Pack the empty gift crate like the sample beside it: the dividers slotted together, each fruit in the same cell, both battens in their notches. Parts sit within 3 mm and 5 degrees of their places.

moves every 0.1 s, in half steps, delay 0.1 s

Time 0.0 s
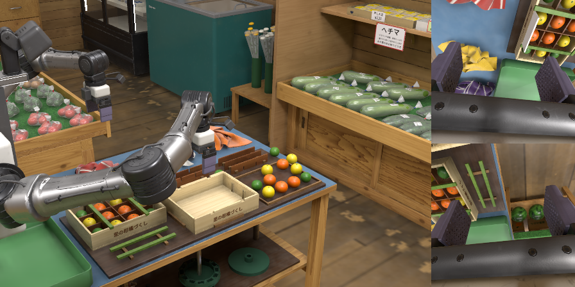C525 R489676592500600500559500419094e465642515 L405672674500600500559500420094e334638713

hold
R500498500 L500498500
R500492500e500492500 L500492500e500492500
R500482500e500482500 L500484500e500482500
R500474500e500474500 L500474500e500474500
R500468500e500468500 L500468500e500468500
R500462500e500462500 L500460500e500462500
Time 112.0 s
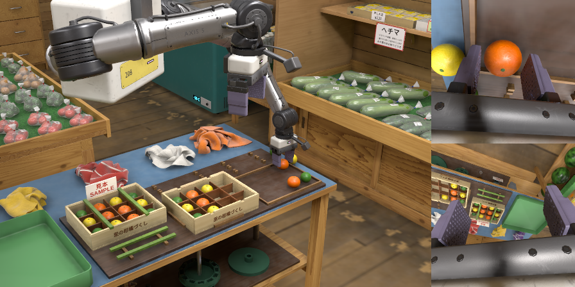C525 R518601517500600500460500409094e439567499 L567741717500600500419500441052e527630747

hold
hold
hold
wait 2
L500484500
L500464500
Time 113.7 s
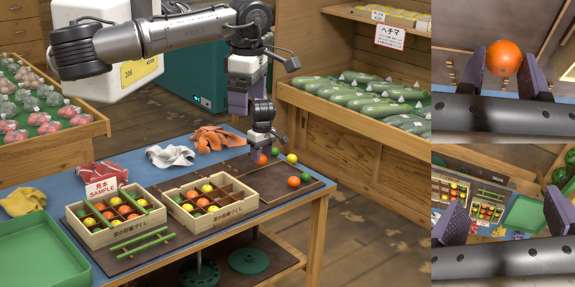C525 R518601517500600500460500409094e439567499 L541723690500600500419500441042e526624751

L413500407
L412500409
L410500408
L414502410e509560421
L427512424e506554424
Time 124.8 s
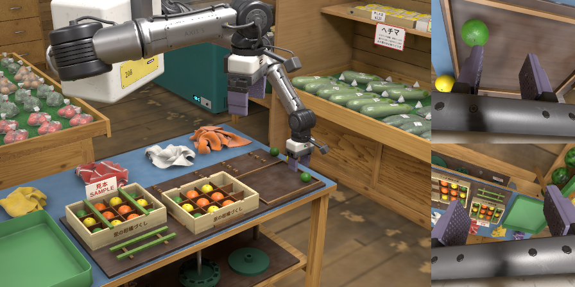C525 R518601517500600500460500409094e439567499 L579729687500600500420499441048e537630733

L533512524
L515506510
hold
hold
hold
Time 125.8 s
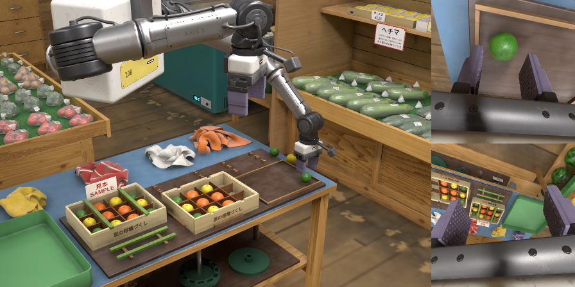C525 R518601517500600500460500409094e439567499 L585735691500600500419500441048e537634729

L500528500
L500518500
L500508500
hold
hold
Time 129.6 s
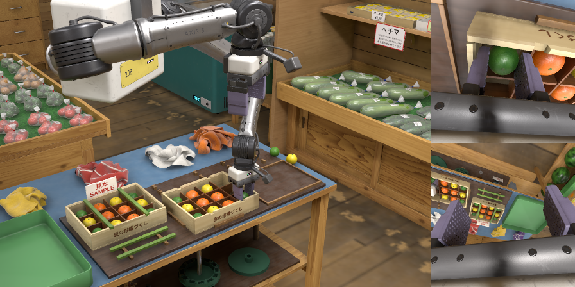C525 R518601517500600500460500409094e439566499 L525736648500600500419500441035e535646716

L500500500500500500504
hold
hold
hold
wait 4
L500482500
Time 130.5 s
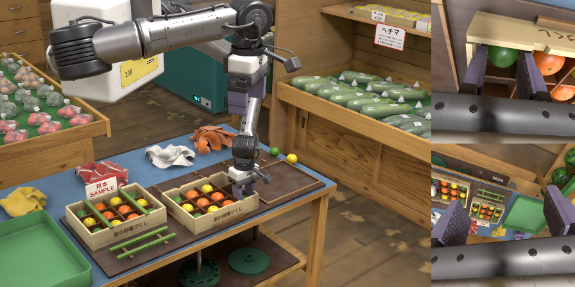C525 R518601517500600500460500409094e439566499 L525736648500600500419500441039e535646716

L501464503
L509448514
L518446530500502500500e513458536
L537464560500514500500e509450552
L552488586500530500510e500450565
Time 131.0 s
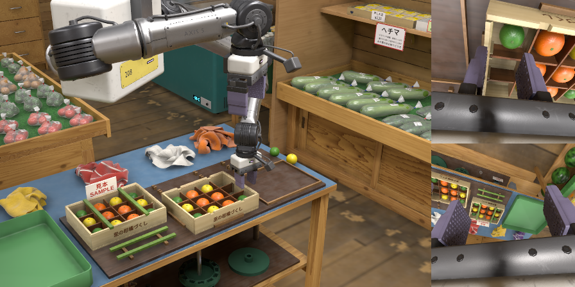C525 R518601517500600500460500409094e439566499 L528725652500600500418500443039e537640722

L561504604500546500500e494448569
L565508608500558500500
L569508610500566500500
L569506610500570500500
L567506609500574500500
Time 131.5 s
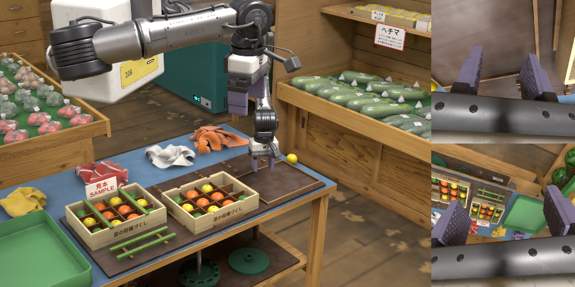C525 R518601517500600500460500409094e439567499 L546726681500600500401500489049e535626739

L567508609500576500500
L566508607501576498500e492470525
L565508606501572498500
L564510603500566500500
L563514605500560500500
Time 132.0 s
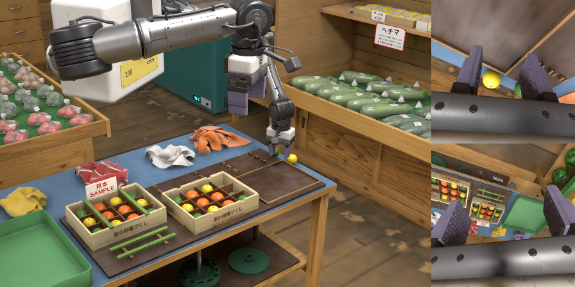C525 R518601517500600500460500409094e439566499 L564728710500600499416500554049e532617748

L558518593501550498500
L549522579501540498500
L536520557500526500500
L522516536500512500500
L511508517
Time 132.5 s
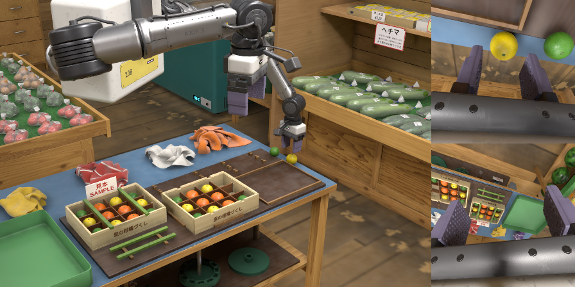C525 R518601517500600500460500409094e439566499 L577733731500600499440501580049e530621749

L503504506503502499500
hold
L501500498500500500500
hold
hold
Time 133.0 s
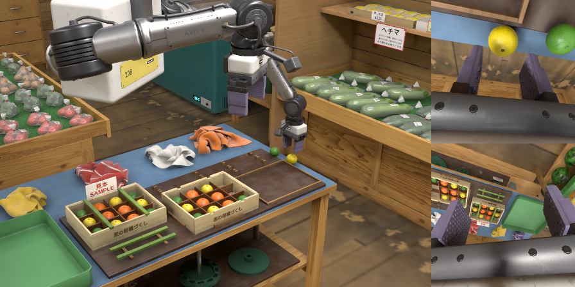C525 R518601517500600500460500409094e439566499 L578734732500600500441500581049e530623748

L498514499
L499528497
L499536497e508526477
L500536500e506526476
L500528500
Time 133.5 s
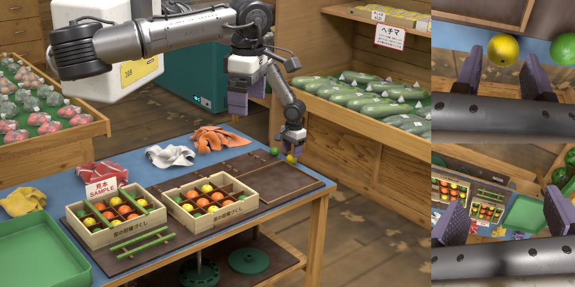C525 R518601517500600500460500409094e439567499 L578740732500600500441500581049e531627745

L500518500
L500510500
hold
hold
L500498500500500500488
hold
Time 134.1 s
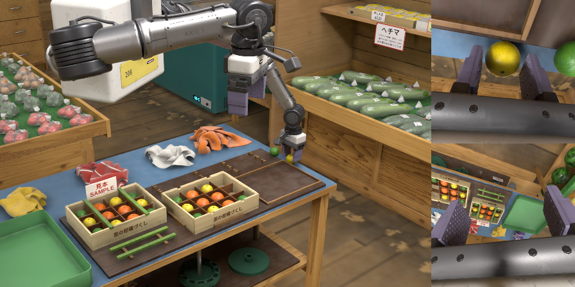C525 R518601517500600500460500409094e439567499 L578743732500600500441500581049e531631742

hold
hold
hold
hold
hold
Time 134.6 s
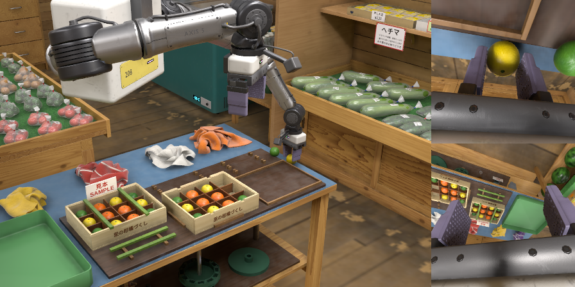C525 R518601517500600500460500409094e439567499 L578743732500600500441500581038e531631742

hold
L500482500
L500462500
L500434500
L493416492
L472424467
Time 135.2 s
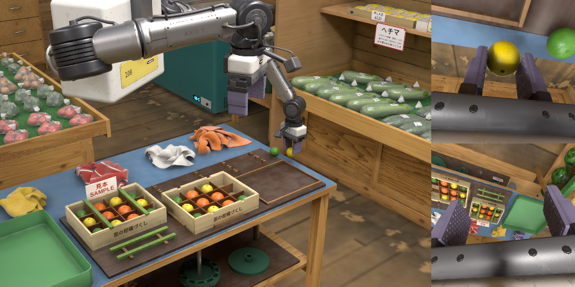C525 R518601517500600500460500409094e439567499 L577733732500600500441500581038e530624747

L450446440e492450528
L429474416
L418490401
L411500398
L413502399
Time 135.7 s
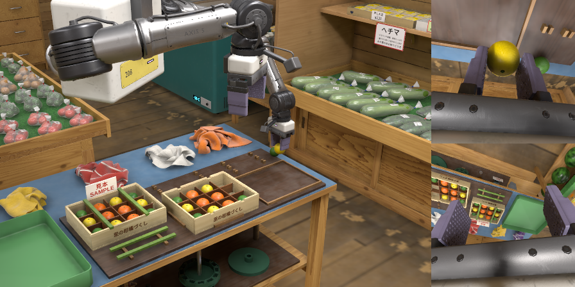C525 R518601517500600500460500409094e439567499 L561723712500600500441500581038e528613754

L413500399
L413500399e524522463
L413500399
L415500399
L413502399
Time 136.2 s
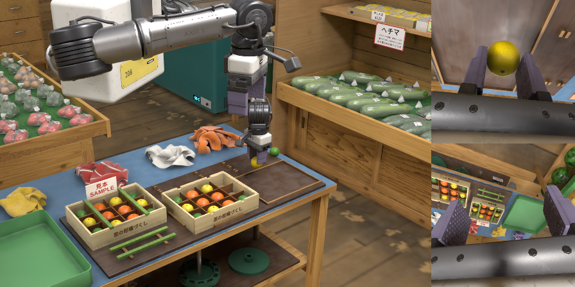C525 R518601517500600500460500409094e439567499 L537723685500600500441500581038e533619745

L417502400
L426508412
L439520430
L463538458e504542448
L485552481
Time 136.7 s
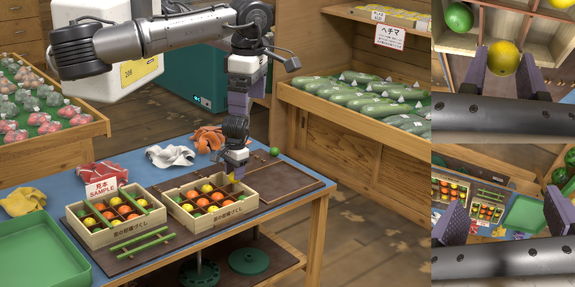C525 R518601517500600500460500409094e439567499 L517726662500600500441500581038e537633728

L497550496
L499540502
L502522501
hold
hold
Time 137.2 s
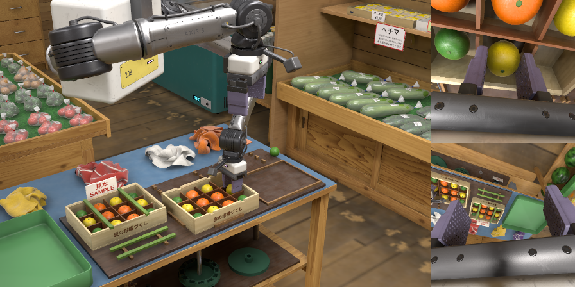C525 R518601517500600500460500409094e439567499 L516736661500600500441500581038e536640723

hold
hold
L500500500500500500506
hold
hold
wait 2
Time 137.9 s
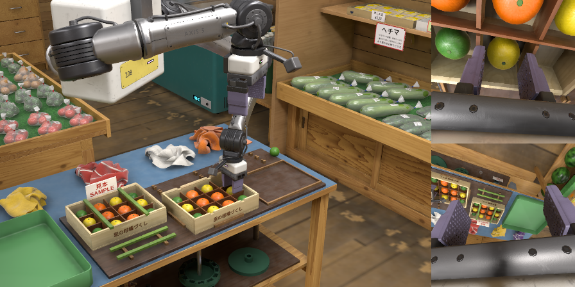C525 R518601517500600500460500409094e439567499 L516736661500600500441500581044e536640723

hold
hold
hold
hold
hold
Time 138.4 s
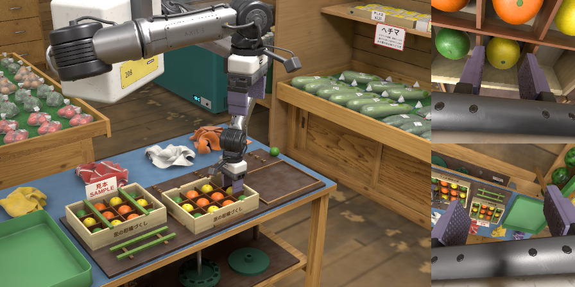C525 R518601517500600500460500409094e439567499 L516736661500600500441500581044e536640723

hold
hold
hold
hold
L500484500
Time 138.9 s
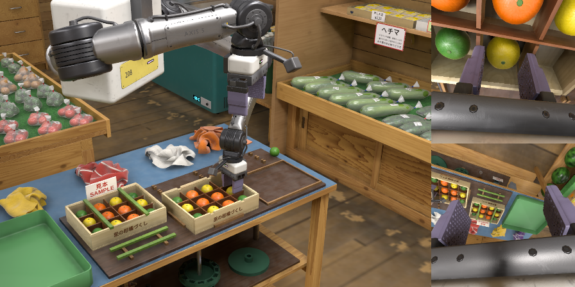C525 R518601517500600500460500409094e439567499 L516736661500600500441500581044e536640723

L501466503
L507448513
L514444525
L530462556
L543486583
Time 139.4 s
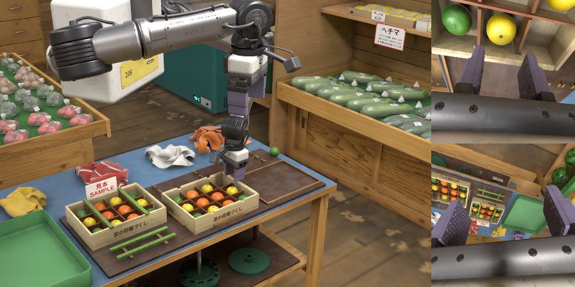C525 R518601517500600500460500409094e439567499 L519725665500600500441500581044e537633728

L553502602e478450572
L557506606
L561506608
L558506609
L560506610
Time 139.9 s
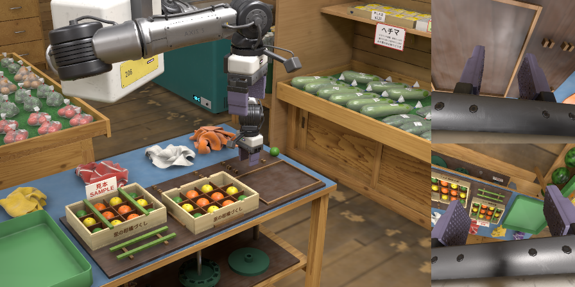C525 R518601517500600500460500409094e439566499 L534725693500600500441500581044e531621747

L560508610
L558506609e468480540
L558506609
L558510609
L558512605
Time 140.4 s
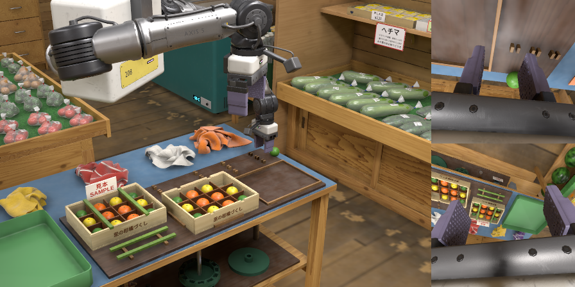C525 R518601517500600500460500409094e439566499 L548727720500600500441500580044e523614759

L550514594
L541514578
L529514553
L518510530
L509504514
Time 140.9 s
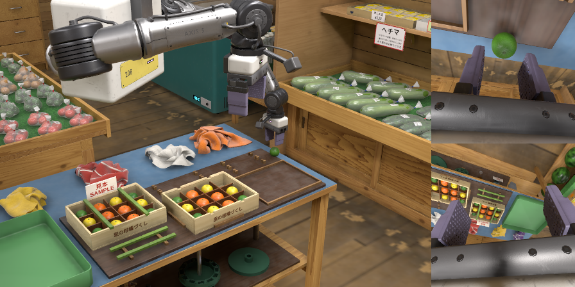C525 R518601517500600500460500409094e439566499 L561731743500600500441500580044e521615760

L503500504
hold
hold
hold
L500514500
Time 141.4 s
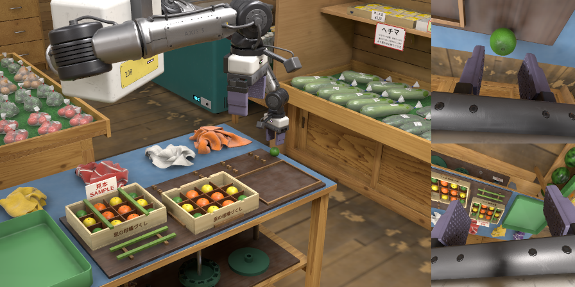C525 R518601517500600500460500409094e439566499 L562731744500600500441500581044e521615760

L500530500
L500538500
L500536500
L499526502
L500518500
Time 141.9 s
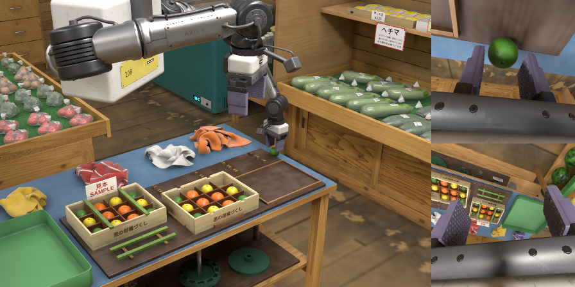C525 R518601517500600500460500409094e439566499 L562739744500600500441500581044e523621756

hold
L500504500
Le507496495
L500500500500502500489
hold
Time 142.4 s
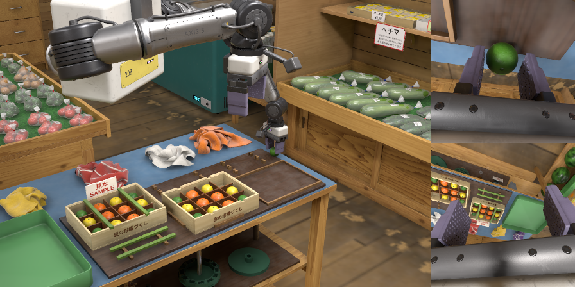C525 R518601517500600500460500409094e439567499 L562741744500600500441500581044e524623755

hold
hold
hold
hold
hold
hold
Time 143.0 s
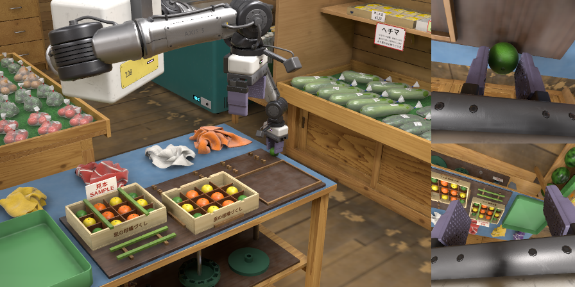C525 R518601517500600500460500409094e439567499 L562741744500600500441500581035e525622754

L500484500
L501464498
L497438496
L490424488
L470434462
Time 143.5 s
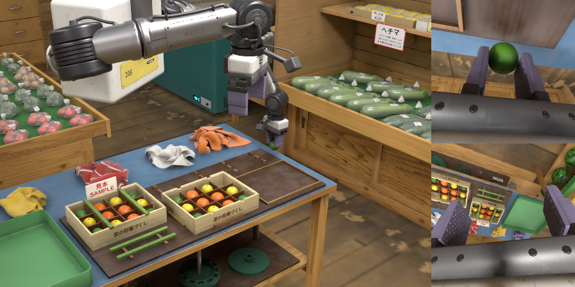C525 R518601517500600500460500409094e439567499 L561731743500600500441500581035e523617758

L451456434
L433478411
L426494403
L424500400
L422500399e520518479
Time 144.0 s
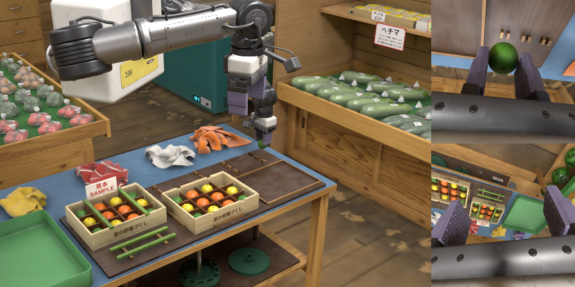C525 R518601517500600500460500409094e439567499 L546723723500600500442500581035e518610764

L422500399e527524469
L424500400
L422502399
L422502399
L424500400
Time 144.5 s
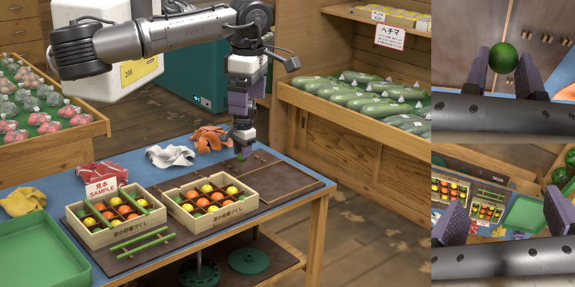C525 R518601517500600500460500409094e439566499 L524723696500600500442500581035e525618756

L426502403
L437512418e526556432
L450524436
L471540465
L489550487
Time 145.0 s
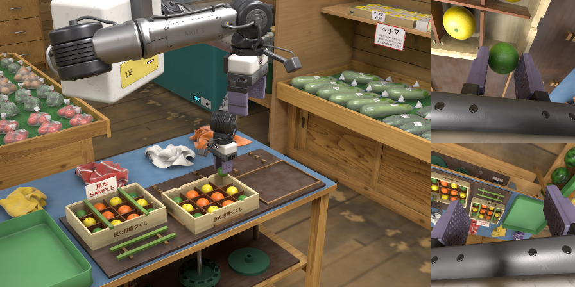C525 R518601517500600500460500409094e439567499 L507727674500600500441500581035e531633739

L498546499
L500536500
L500520500
hold
hold
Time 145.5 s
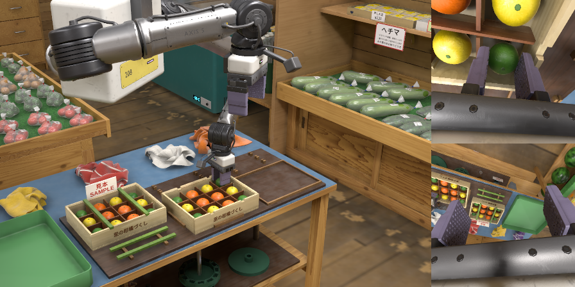C525 R518601517500600500460500409094e439567499 L507736673500600500441500581035e530640734

hold
hold
L500500500500500500504
hold
hold
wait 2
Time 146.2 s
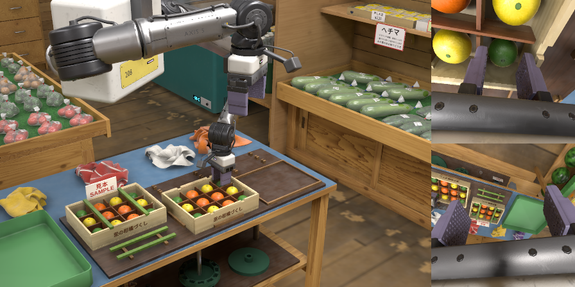C525 R518601517500600500460500409094e439567499 L507736673500600500441500581039e530640734

hold
L500482500
L499464497
L493448487
L480444469
L459464440e515520449
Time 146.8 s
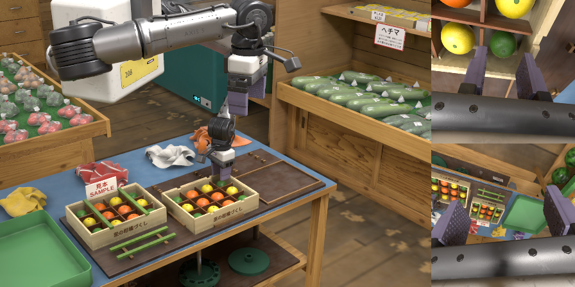C525 R518601517500600500460500409094e439567499 L506729672500600500441500581039e531637736

L442490411500500500489
L432504393
L427508390
L426508392
L427508390e474560376
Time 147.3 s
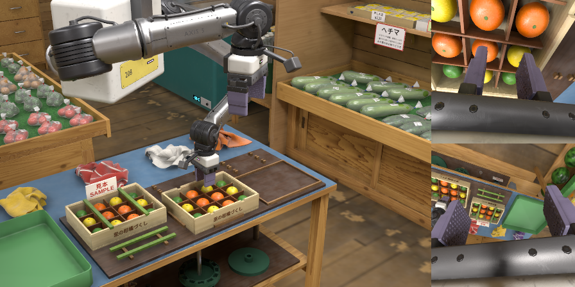C525 R518601517500600500460500409094e439567499 L491725649500600500441500581035e532650714

L427508390e467552377
L427506390e456546380
L426506392e447540385
L427508392500500500500
L428512391
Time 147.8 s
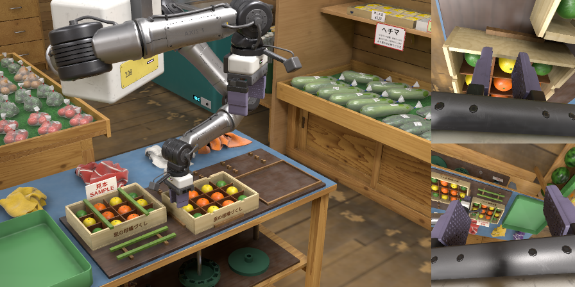C525 R518601517500600500460500409094e439566499 L471727620500600500441500581028e522664681

L429516393
L436524406
L447528423
L464526448
L479518467
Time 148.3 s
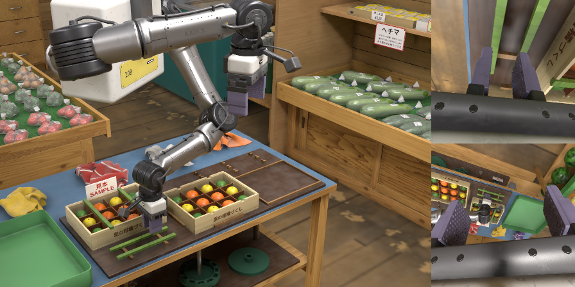C525 R518601517500600500460500409094e439567499 L453733593500600501441499581028e502670656

L491510486
L499502497
hold
hold
hold
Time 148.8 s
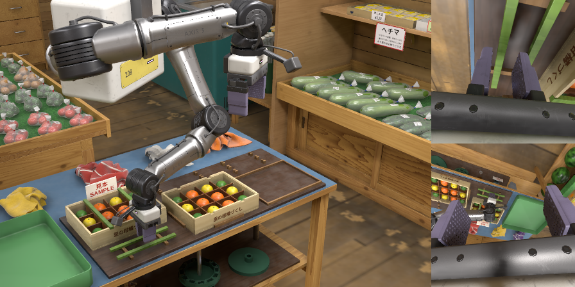C525 R518601517500600500460500409094e439567499 L450735589500600500441500581028e498670652

L500516500
L500530500
L500536500
L500534500
L500528500
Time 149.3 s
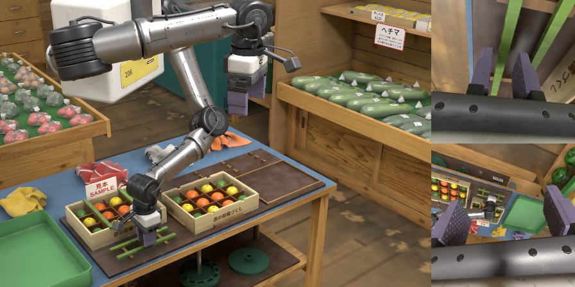C525 R518601517500600500460500409094e439567499 L450740589500600500441500581028e496671652

L500520500
L500510500
hold
hold
L499500502500500500472
hold
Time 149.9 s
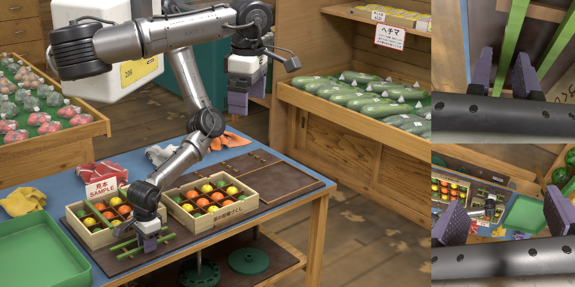C525 R518601517500600500460500409094e439567499 L450745589500600500441500581028e494672652

hold
hold
hold
hold
hold
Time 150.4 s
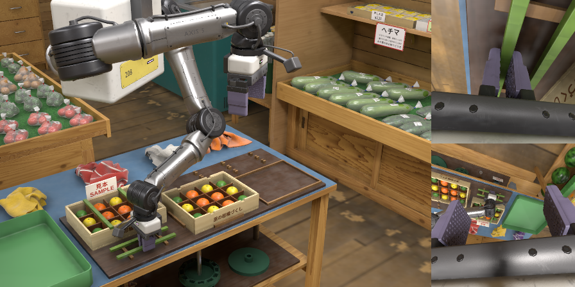C525 R518601517500600500460500409094e439567499 L450745589500600500441500581011e494672652

hold
L500482500e512492495
L500462500
L503438499
L506424505
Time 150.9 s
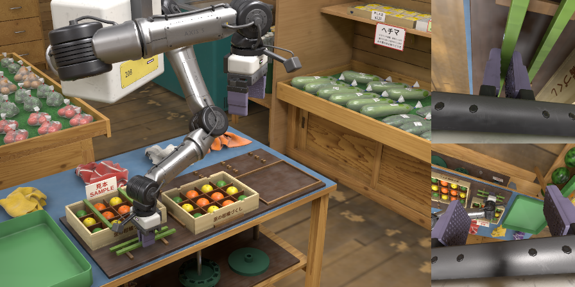C525 R518601517500600500460500409094e439566499 L450739589500600500441500581011e496671652

L521430524500498500500
L543450547500490500500
L565478574500472500500
L579500591502452501500
L584510598502436501500
